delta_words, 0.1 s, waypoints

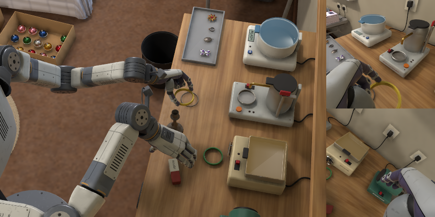R 32 1272 670, 0 100 0, 99 0 -17, 96, tips 15 -12 123, 21 106 124, 4 106 125, -13 107 122, -28 104 102. L 80 1431 982, 47 80 -37, -62 0 -78, 43, tips 15 -6 124, 15 -85 126, 6 -45 63, -10 -42 56, -22 -41 51. Base. Camera 1587, 0 84 54, 100 0 0

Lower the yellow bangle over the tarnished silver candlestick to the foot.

R right 0 tipaway 0 L left 30 down 2 near 41 cw 10 close 15t501485499i501514500m500500500r500500500l501501500 B500500500
